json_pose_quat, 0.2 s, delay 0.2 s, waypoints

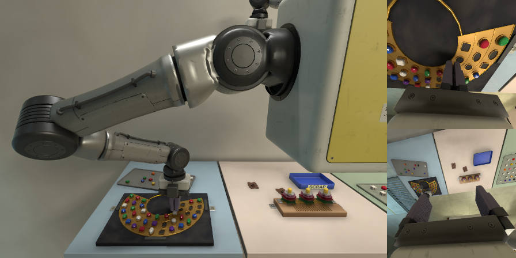R 525 46 569, 0 0 -100, 0 -100 0, 94. L 240 363 46, 0 0 -100, -11 -99 0, 3. Camera -340 317 456, 97 -2 -25, -2 -100 1
{"right": {"position": [0.525, 0.046, 0.569], "rotation": [0.000, -1.000, 0.000, 0.000], "gripper": 0.094}, "left": {"position": [0.240, 0.363, 0.046], "rotation": [0.000, 0.998, -0.056, 0.002], "gripper": 0.003}}

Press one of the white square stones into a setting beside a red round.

{"left": {"position": [0.240, 0.363, 0.042], "gripper": 0.000}}
